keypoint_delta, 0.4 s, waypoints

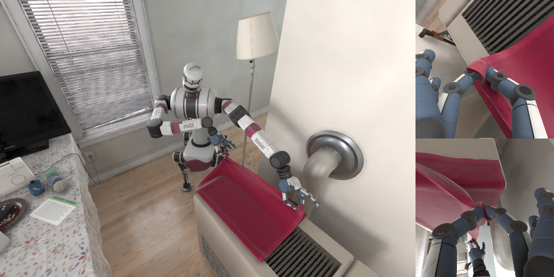R 89 780 942, 47 82 -32, 64 -7 76, 0, tips 0 -10 143, 23 78 145, 0 5 147, -23 78 145. L 397 784 547, 33 76 -56, -90 43 6, 0, tips 0 8 144, 23 -77 145, 0 -4 147, -23 -78 145. Camera 1615, -2 57 82, 100 3 0

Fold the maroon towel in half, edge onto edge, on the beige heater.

R519536516509499506505501509t500527484i500500500m500456464r500500500 L516531504515510525514507523t500472482i500500500m500544464r500500500
